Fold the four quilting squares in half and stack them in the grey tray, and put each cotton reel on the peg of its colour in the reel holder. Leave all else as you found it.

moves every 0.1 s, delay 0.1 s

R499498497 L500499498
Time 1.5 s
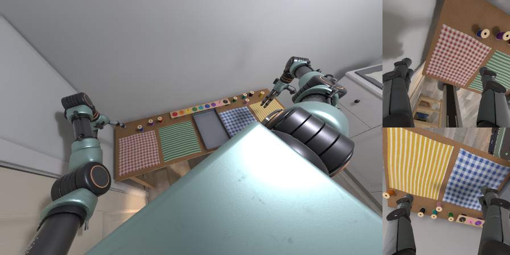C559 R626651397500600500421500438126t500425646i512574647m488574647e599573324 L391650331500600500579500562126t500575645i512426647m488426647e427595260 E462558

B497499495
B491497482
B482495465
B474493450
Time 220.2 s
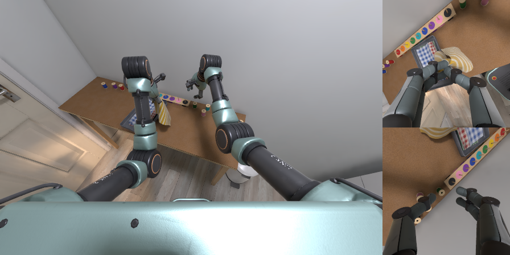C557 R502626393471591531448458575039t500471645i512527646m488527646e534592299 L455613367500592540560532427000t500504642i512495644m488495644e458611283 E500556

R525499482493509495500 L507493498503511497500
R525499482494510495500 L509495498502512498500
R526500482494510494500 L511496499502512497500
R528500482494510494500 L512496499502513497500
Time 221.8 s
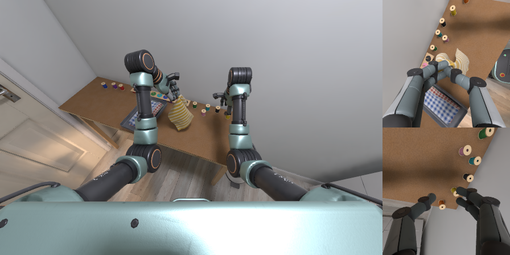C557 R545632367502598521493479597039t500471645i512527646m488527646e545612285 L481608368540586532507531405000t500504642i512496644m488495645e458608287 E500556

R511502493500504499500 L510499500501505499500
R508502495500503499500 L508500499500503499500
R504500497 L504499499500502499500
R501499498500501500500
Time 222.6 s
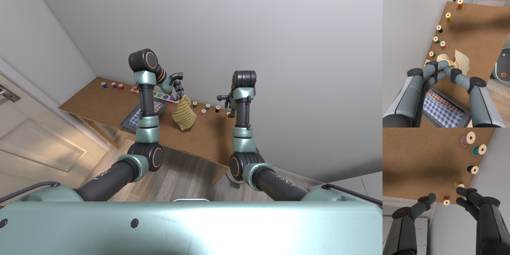C557 R550633365505598521499479598039t500471645i512527646m488527646e548615283 L485608368544585529501532405000t500504642i512496644m488495645e460607288 E500556

hold
L500500499
hold
hold
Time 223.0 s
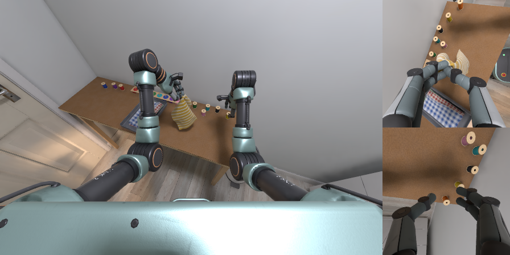C557 R550633365505598521499479598039t500471645i512527646m488527646e548615283 L485608368544585529501532405000t500504642i512496644m488495645e460607288 E500556

hold
hold
hold
hold
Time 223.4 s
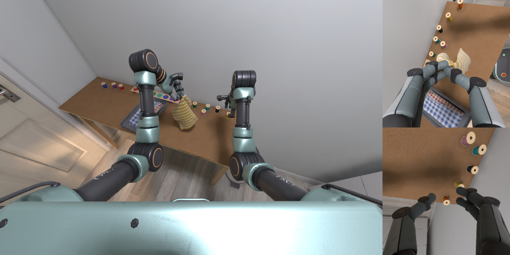C557 R550633365505598521499479598039t500471645i512527646m488527646e548615283 L485609368544585529501532405000t500504642i512496644m488495645e460607288 E500556

hold
hold
hold
hold
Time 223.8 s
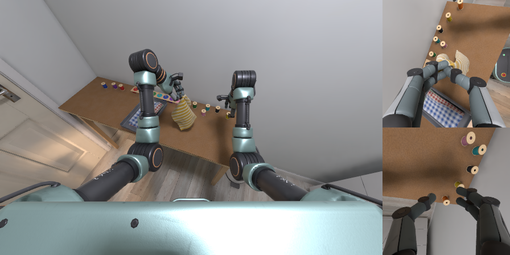C557 R550633365505598521499479598039t500471645i512527646m488527646e548615283 L485609368544585529501532405000t500504642i512496644m488495645e460607288 E500556

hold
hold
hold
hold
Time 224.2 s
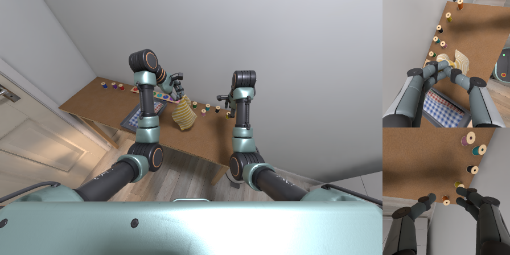C557 R550633365505598521499479598039t500471645i512527646m488527646e548615283 L485608368544585529501532405000t500504642i512496644m488495645e460607288 E500556

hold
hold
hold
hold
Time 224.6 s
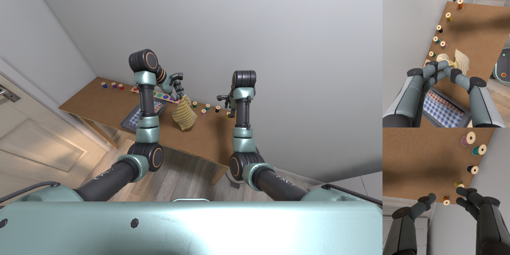C557 R550633365505598521499479598039t500471645i512527646m488527646e548615283 L485608368544585529501532405000t500504642i512496644m488495645e460607288 E500556

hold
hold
B499500497
B495500486
